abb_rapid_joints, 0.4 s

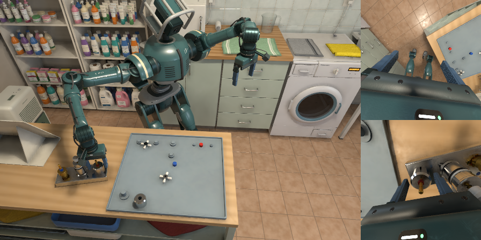R joints 55 107 -69 92 100 -77 19, 273 -621 929, 0 1 -100, -55 -83 0, 64. L joints 122 18 -96 69 -63 104 -127, 494 86 1191, 0 0 -100, 0 -100 0, 110. Torso joints 382. Base. Camera 1053 -779 1837, -56 48 -68, 66 75 -2
T_ROB_R: MoveAbsJ [54.8,106.8,-69.4,91.7,99.9,-76.8,19.1], vmax, fine, tool0;
T_ROB_R: g_MoveTo 64.3;
T_ROB_L: MoveAbsJ [122.2,17.9,-96.1,68.8,-62.6,104.5,-127.1], vmax, fine, tool0;
T_ROB_L: g_MoveTo 110.0;
Set_torso [382.0];
Set_base [0.0,0.0,0.0];

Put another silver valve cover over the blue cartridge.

T_ROB_R: MoveAbsJ [55.7,103.8,-57.5,88.9,98.0,-89.9,19.7], vmax, fine, tool0;
T_ROB_L: MoveAbsJ [122.1,17.7,-96.1,68.6,-62.6,104.5,-127.3], vmax, fine, tool0;
